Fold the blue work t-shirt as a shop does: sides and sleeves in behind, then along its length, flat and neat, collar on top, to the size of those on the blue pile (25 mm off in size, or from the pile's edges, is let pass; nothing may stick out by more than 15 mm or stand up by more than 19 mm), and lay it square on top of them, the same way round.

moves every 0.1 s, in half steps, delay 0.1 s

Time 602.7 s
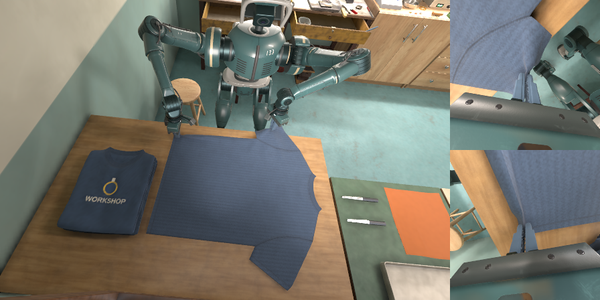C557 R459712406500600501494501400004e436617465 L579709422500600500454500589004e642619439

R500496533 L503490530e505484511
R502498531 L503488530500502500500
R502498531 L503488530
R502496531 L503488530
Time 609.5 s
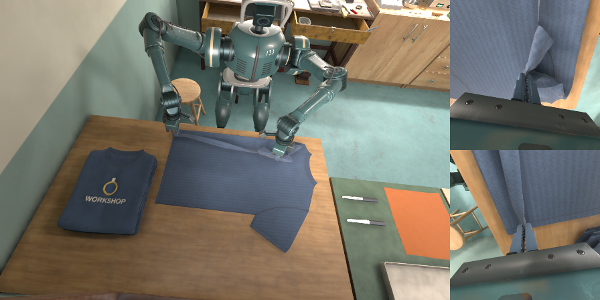C557 R459705402500600500493500400004e437615465 L577698371510599499546496589004e622632425

R500510497 L500528492500508508500
R500508497 L499524493501508507500
R499508499 L499522496501508507500
R499508499 L500520497500506506500
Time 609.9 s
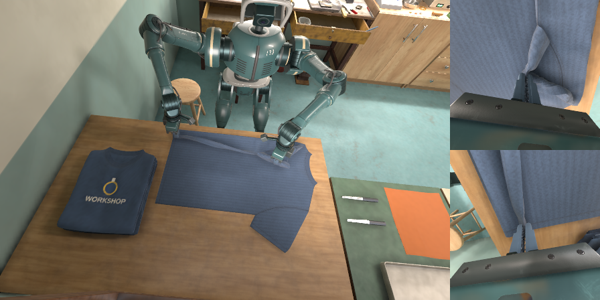C557 R459707402500600500493500400004e438616464 L576703369504600500551498586004e623636424

R499506499 L500518497500504506500
hold
R500502500
hold
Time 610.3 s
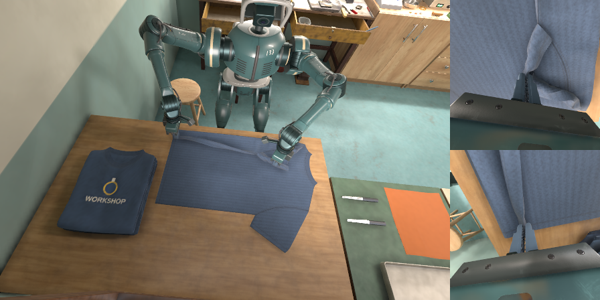C557 R459709401500600500493500400004e438617463 L576708369500600500554500584004e624639424

L500500500
L500500500500502500500
R501502499 L501502499
R500504497 L500508497500504500500
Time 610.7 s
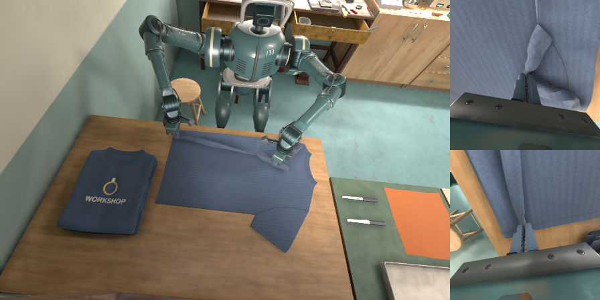C557 R459709401500600500493500400004e438617463 L576708369500600500555500584004e624638424

R500506494 L499512496500504500500
R500506494 L499512496
R500506494 L500510497
R499506496 L500508497
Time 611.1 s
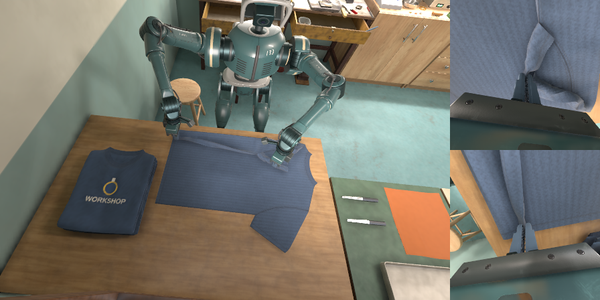C557 R459710401500600500493500400004e438617462 L576709368500600500556500583004e624640424

R500504497501500499510 L500504497500500500510
R501502499501500499508 L500502497500500500508
hold
R499498499
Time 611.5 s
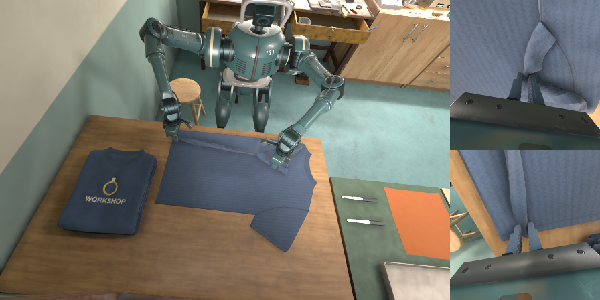C557 R459711400500600500493500400014e438618461 L576711367500600500556500583013e623641423

hold
hold
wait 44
R501500499500500500512 L499500499500500500512
R500500497 L499500496
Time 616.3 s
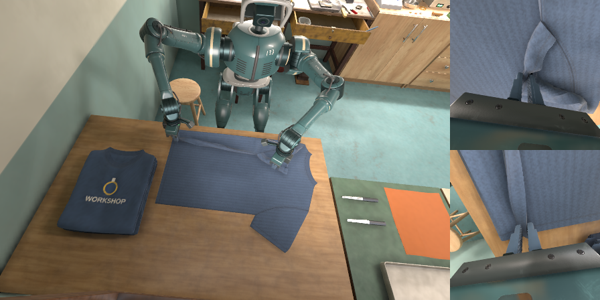C557 R459711400500600500493500400012e438618461 L576711367500600500556500583012e623641423

R499500493500500500519 L499498493500500500520
R500498492 L500494492
R499494490 L499490490
R500490489 L499486487
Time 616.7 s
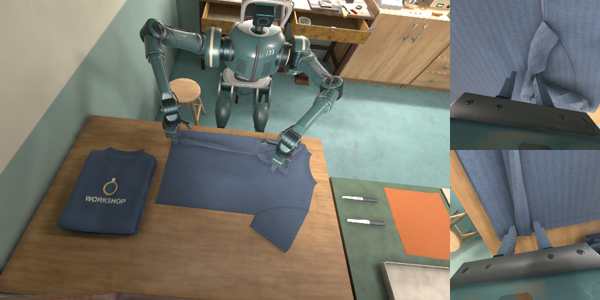C557 R459711399500600500493500400035e439618461 L576710366500600500556500583036e622641423

R499482487 L499478487
R499474484 L499472484
R499468484 L499468484
R500468489 L499466487
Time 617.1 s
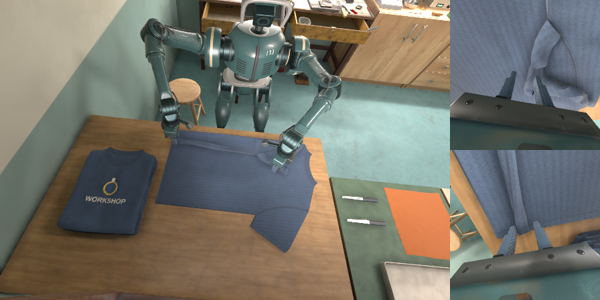C557 R458707396500600500493500400035e440618460 L576706363500600500556500583036e619640423

R499470493 L499470493
R499472496 L500474494
R499482496 L500482497
R500492497 L499492499
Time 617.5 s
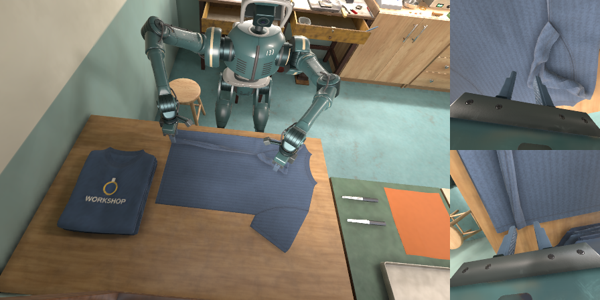C557 R458700394500600500493500400035e441616460 L576699361500600500556500583036e617638423

hold
hold
hold
R499508517500500500471
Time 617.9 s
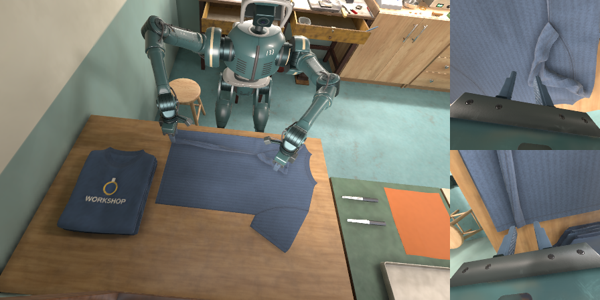C557 R458699393500600500493500400035e441615460 L576698361500600500556500583036e617638423

R500516533
R500518538
R500518535
R500516530499498501500
